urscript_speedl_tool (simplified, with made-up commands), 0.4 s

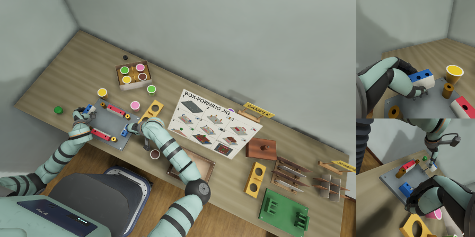R -117 865 197, 0 100 0, -94 0 35, 19, tips 14 22 105, 17 52 105, 4 54 105. L -355 874 301, 26 78 57, 91 0 -42, 24, tips 12 -20 104, 17 -57 105, 3 -58 105. Base. Camera 964, 10 95 30, 99 -11 0

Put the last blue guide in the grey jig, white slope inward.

right: speedl(in_tool([0.000, 0.000, 0.000, 0.00, 0.00, 0.00]), a=5)
right: rq_move(244)
right: set_thumb([0.000, 0.000, 0.000])
right: set_index([0.000, 0.000, 0.000])
right: set_middle([0.000, 0.000, 0.000])
left: speedl(in_tool([-0.007, -0.001, 0.016, -0.01, -0.02, -0.01]), a=5)
left: rq_move(225)
left: set_thumb([0.000, 0.000, 0.000])
left: set_index([0.000, 0.000, 0.000])
left: set_middle([0.000, 0.000, 0.000])
set_base([0.000, 0.000, 0.000])
